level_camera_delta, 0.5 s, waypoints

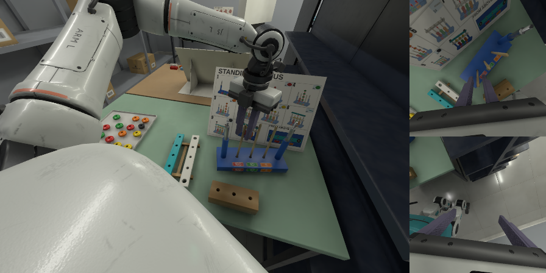R 366 205 -200, 0 100 0, 70 0 -72, 128. L 129 337 366, 0 100 0, 70 0 -72, 26. Base. Head 46 44. Camera 492, 0 69 72, 100 0 0

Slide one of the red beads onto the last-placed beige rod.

R500500500 L494454505501499500518 B500500500
